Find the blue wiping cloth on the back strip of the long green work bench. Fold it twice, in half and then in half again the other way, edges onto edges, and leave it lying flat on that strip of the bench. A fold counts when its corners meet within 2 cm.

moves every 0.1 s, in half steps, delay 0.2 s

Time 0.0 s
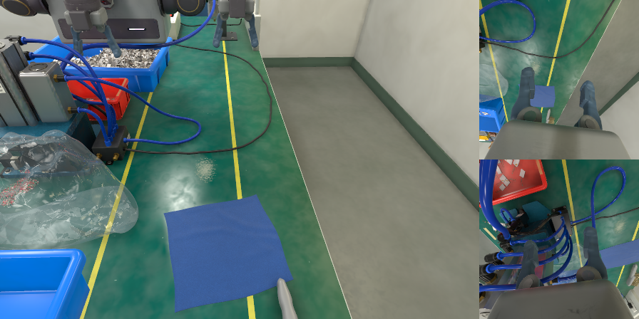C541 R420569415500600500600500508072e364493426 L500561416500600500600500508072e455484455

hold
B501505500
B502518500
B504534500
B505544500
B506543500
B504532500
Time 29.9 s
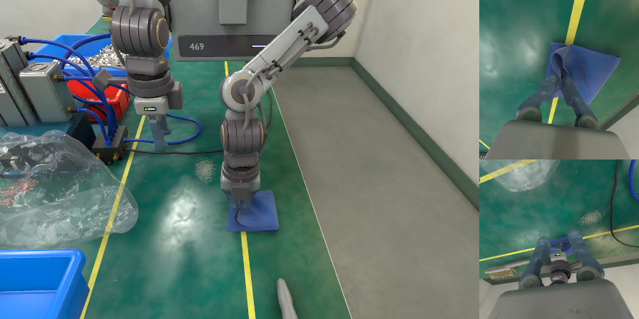C541 R468581353500600500493500600029e425508385 L504620346500600500600500500002e538533383

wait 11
L500500496500496500500
L500500491500492500500
L500500491500492500500
hold
hold
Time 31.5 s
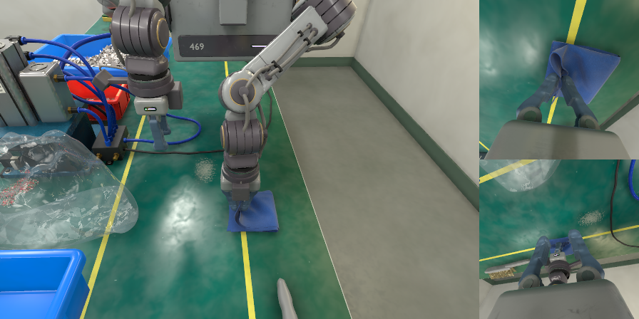C541 R468581353500600500493500600029e425508385 L504620345500600500600500502002e538534383

hold
hold
L500500500500500500516
hold
hold
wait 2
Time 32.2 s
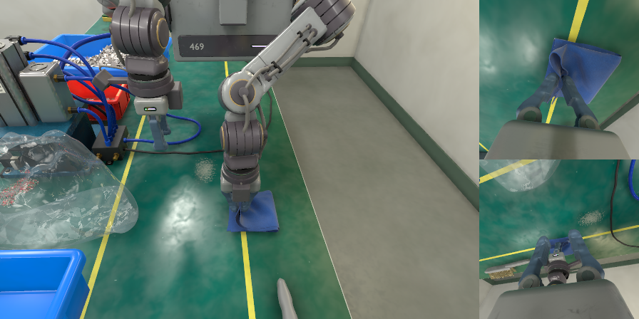C541 R468581353500600500493500600029e425508385 L504620345500600500600500504004e538534383

hold
L498502499
L487506499500500504500
L474510499499500511500
L461510498500500520500
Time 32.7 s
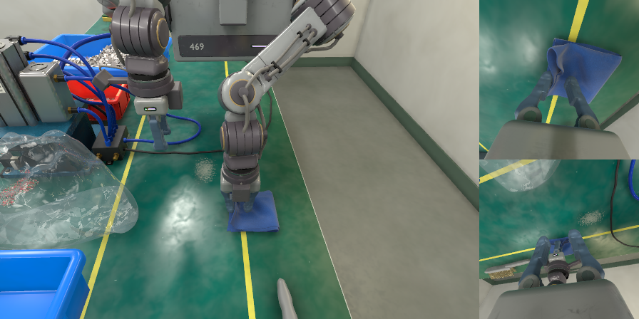C541 R468581353500600500493500600029e425508385 L504620345500600500600500504018e538534383

L459506499498500523511
L473488501
L495468506498500508539
L519452520500498496500
L539450535502498486540e531454505
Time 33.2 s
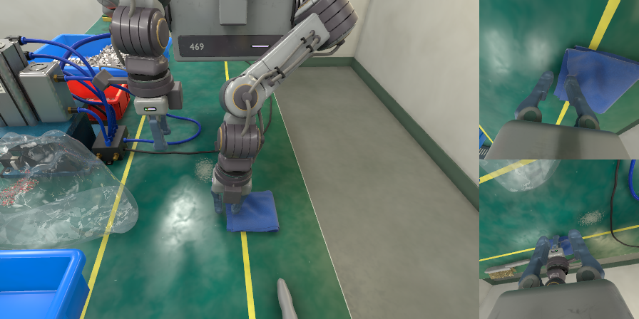C541 R468581353500600500493500600029e425508385 L497621345488599499599512504020e539536382

L554470549502498481539
L561498554503498479500
L552530544
L538548528
R500500500 L520550514
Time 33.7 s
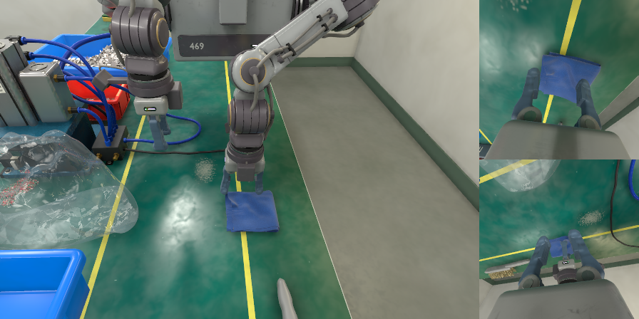C541 R468581353500600500493500600029e425508385 L506615353498600499600502505062e546528383

L508540506
L501524503
hold
hold
hold
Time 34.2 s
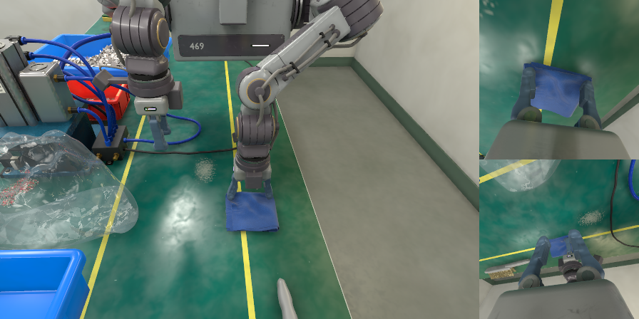C541 R468581353500600500493500600029e425508385 L510623355500600500600500506070e548532382

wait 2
L500476500
L501448503
L508414506
L521392512
L541386521
L557388529
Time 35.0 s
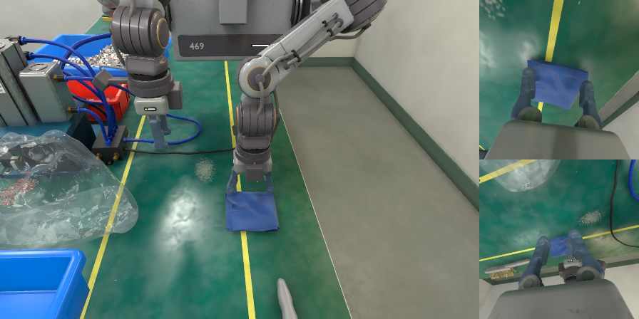C541 R468581353500600500493500600029e425508385 L510616356500600500600500506070e550527383

L569400532
L572412531e574446545
L563430527e563462540
L551448523
L531470514
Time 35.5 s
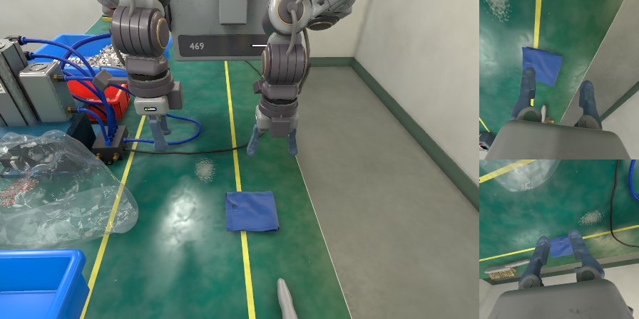C541 R468581353500600500493500600029e425508385 L521593361499600499600501505070e564511391

hold
L504496502
hold
hold
hold
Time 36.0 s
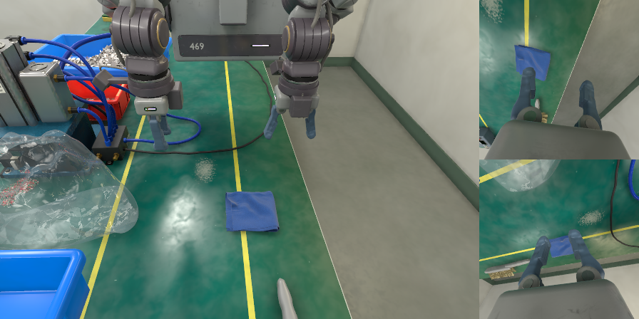C541 R468581353500600500493500600029e425508385 L528586364500600500600500506070e571508395

hold
hold
hold
hold
hold
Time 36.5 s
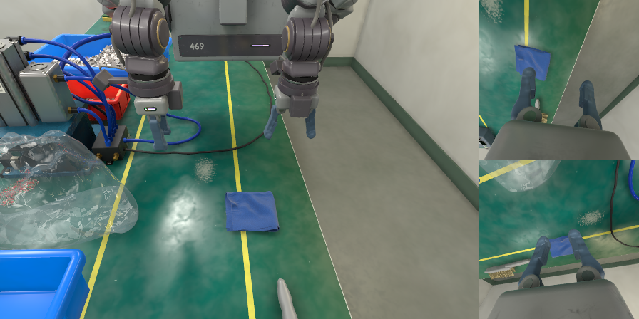C541 R468581353500600500493500600029e425508385 L528586364500600500600500506070e570508395

hold
hold
hold
hold
hold
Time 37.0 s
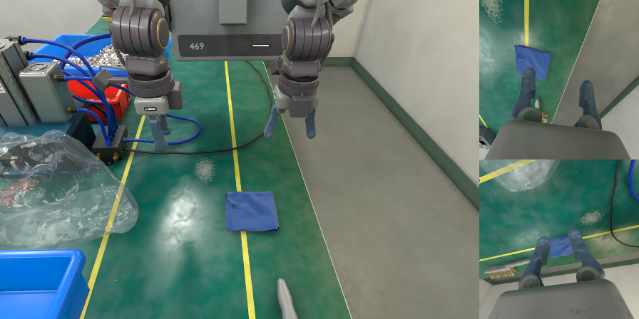C541 R468581353500600500493500600029e425508385 L528586364500600500600500506070e570508395

done
